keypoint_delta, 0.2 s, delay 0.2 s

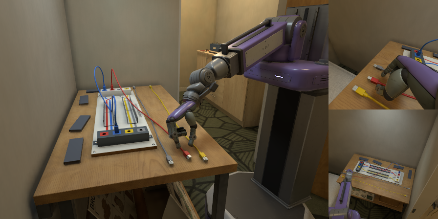R 59 328 588, 16 87 -47, -94 0 -33, 10, tips 15 27 122, 15 67 122, 6 36 87, -9 31 78, -18 32 70. Base. Camera 349, 0 35 94, 100 0 0

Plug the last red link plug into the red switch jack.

R504517483505500501497500498t500500500i500500500m500500500r500500499l500500501
